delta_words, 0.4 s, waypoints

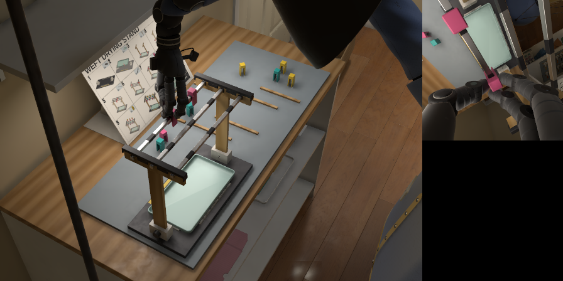R -109 981 1080, -2 95 -30, 46 -25 -85, 4, tips 0 -16 176, 15 18 178, -15 3 177. Base. Camera 1318, 0 71 70, 100 0 0

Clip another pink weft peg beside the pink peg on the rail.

R right 0 tipaway 0 close 1t500499500i500500501m500501500 B500500500
